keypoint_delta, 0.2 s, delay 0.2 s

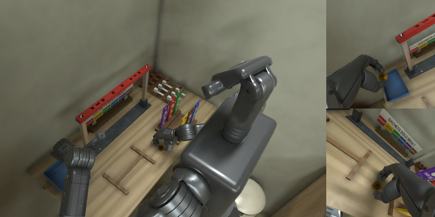R 117 1096 719, 1 100 0, -81 1 59, 39, tips 15 20 124, 24 74 125, 6 74 126, -10 40 66, -21 39 59. L -250 874 511, -2 97 22, 80 15 -58, 21, tips 15 -29 124, 23 -64 125, 7 -65 125, -10 -43 55, -22 -42 51. Base. Camera 1127, 8 74 66, 99 -11 0

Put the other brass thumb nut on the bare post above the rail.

R500514500504501497497501503t500500500i500499500m500500500r500500500l500500499 L500500500488497508512501491t502482494i498512496m500507498r500500500l501500500 B500500500
